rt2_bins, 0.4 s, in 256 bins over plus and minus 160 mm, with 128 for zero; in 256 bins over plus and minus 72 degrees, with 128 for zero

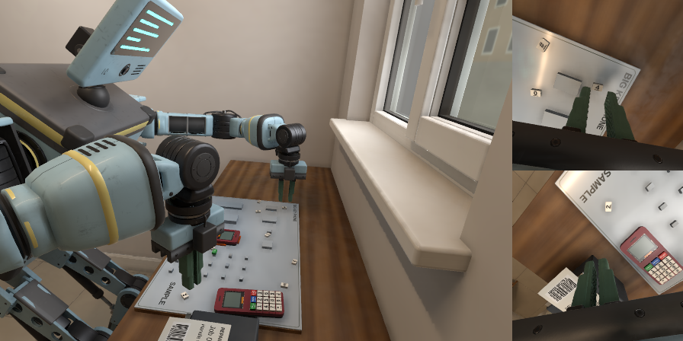R 477 -289 114, 0 0 -100, 52 86 0, 6. L 635 200 54, 0 0 -100, 99 14 0, 21. Base. Camera 613 -682 460, -8 94 -34, 99 10 4

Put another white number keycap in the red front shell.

0 128 128 128 128 128 128 237 128 128 118 128 128 128 207 128 128 128
